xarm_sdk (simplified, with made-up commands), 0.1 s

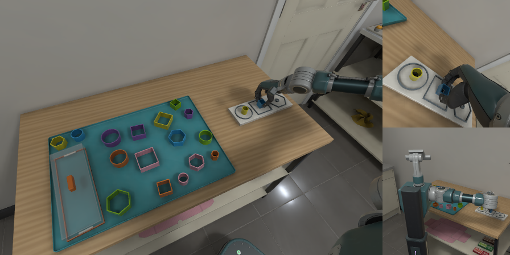R 429 -533 868, 0 -1 -100, 91 -42 0, 23, tips 15 26 124, 24 64 125, 6 64 125, -10 43 56, -22 42 51. Base. Camera 289 151 1493, 36 -47 -80, -77 -64 3
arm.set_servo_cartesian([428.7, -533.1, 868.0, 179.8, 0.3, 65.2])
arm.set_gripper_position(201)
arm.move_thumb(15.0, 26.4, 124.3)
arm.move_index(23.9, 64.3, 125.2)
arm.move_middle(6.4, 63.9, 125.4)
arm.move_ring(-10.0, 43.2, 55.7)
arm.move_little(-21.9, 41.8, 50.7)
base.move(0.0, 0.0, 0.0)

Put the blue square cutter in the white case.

arm.set_servo_cartesian([428.2, -533.4, 863.6, 179.8, 0.4, 65.2])
arm.set_gripper_position(72)
arm.move_thumb(16.1, 38.2, 121.4)
arm.move_index(22.5, 58.9, 123.5)
arm.move_middle(6.1, 58.1, 123.4)
arm.move_ring(-10.1, 43.4, 55.6)
arm.move_little(-21.5, 41.9, 50.6)
